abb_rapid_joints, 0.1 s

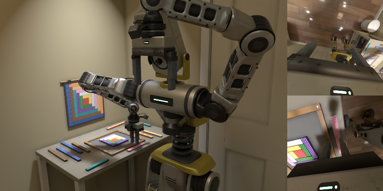R joints 119 74 103 139 -62 -57 -41, -86 -371 40, 0 1 -100, -2 100 1, 28. L joints 159 31 -124 86 -36 106 -137, 359 184 510, 0 0 -100, 0 -100 0, 110. Torso joints 471. Base. Camera 851 624 628, -70 -68 -22, -69 72 -3
T_ROB_R: MoveAbsJ [119.5,74.2,103.1,138.7,-61.7,-57.3,-41.1], vmax, fine, tool0;
T_ROB_R: g_MoveTo 27.7;
T_ROB_L: MoveAbsJ [159.5,31.4,-124.3,85.6,-35.8,105.5,-136.6], vmax, fine, tool0;
T_ROB_L: g_MoveTo 110.0;
Set_torso [470.7];
Set_base [0.0,0.0,0.0];

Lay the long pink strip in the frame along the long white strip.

T_ROB_R: MoveAbsJ [119.5,77.1,103.7,139.4,-59.2,-58.7,-45.8], vmax, fine, tool0;
